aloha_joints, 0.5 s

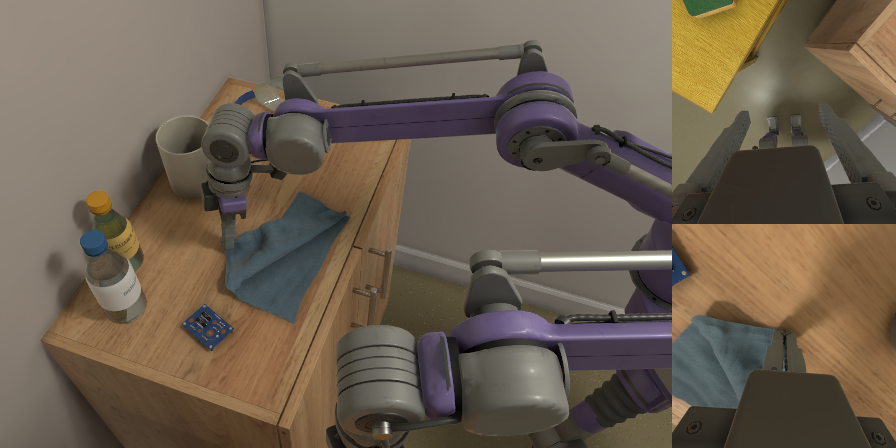R joints 30 55 95 9 75 -26, 602 -523 822, 15 0 -99, -9 -100 -1, 2. L joints -21 37 81 -3 82 21, 565 -46 974, 0 0 -100, 0 -100 0, 80. Torso joints 271. Camera 680 132 1686, -24 -56 -79, -92 38 1
[-0.365, 0.654, 1.419, -0.054, 1.430, 0.369, 1.00, 0.519, 0.965, 1.660, 0.152, 1.312, -0.452, 0.03, 0.271]

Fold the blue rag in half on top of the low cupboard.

[-0.365, 0.654, 1.420, -0.054, 1.430, 0.369, 1.00, 0.478, 0.757, 1.601, 0.088, 1.263, -0.664, 0.01, 0.271]
